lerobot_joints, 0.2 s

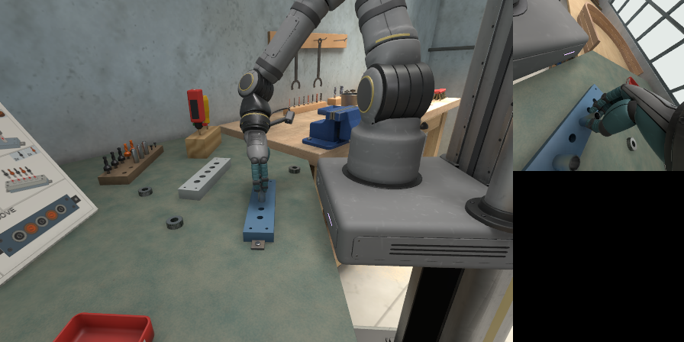R joints 82 22 65 137 21 46 -123, 306 15 921, 0 0 -100, 0 100 0, 9, tips 14 28 104, 21 49 105, 6 49 105. Torso joints 580. Base. Camera 262 509 1167, 10 -91 -39, -100 -9 -4
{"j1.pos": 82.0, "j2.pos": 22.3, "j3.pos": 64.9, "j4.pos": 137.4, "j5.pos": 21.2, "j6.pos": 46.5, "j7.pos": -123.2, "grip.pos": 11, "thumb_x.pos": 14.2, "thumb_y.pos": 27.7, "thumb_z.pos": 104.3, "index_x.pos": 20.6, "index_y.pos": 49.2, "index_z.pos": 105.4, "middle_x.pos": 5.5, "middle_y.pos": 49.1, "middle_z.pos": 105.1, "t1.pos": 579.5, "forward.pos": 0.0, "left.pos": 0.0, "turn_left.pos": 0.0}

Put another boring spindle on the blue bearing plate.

{"j1.pos": 82.3, "j2.pos": 22.0, "j3.pos": 65.1, "j4.pos": 137.5, "j5.pos": 21.3, "j6.pos": 46.6, "j7.pos": -123.3, "grip.pos": 0, "thumb_x.pos": 14.2, "thumb_y.pos": 32.7, "thumb_z.pos": 102.3, "index_x.pos": 19.5, "index_y.pos": 45.9, "index_z.pos": 104.2, "middle_x.pos": 5.3, "middle_y.pos": 47.0, "middle_z.pos": 104.1, "t1.pos": 579.5, "forward.pos": 0.0, "left.pos": 0.0, "turn_left.pos": 0.0}
